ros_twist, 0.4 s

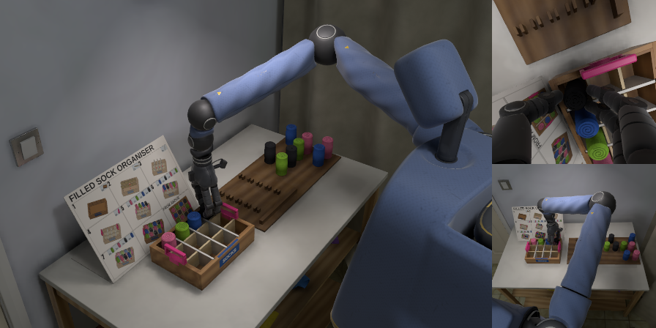R 773 75 874, 0 -2 -100, -98 20 0, 39, tips 0 -31 176, 15 31 178, -15 30 177. Base. Camera -331 873 1960, 62 -55 -56, -66 -75 0

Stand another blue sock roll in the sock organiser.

twist: {linear: {x: 0.000, y: 0.000, z: 0.000}, angular: {x: 0.00, y: 0.00, z: 0.00}}
gripper: {position: 0.055}
thumb: {thumb_x: 0.000, thumb_y: -0.017, thumb_z: 0.000}
index: {index_x: 0.000, index_y: 0.014, index_z: 0.000}
middle: {middle_x: 0.000, middle_y: 0.016, middle_z: 0.000}
cmd_vel: {linear: {x: 0.000, y: 0.000}, angular: {z: 0.000}}
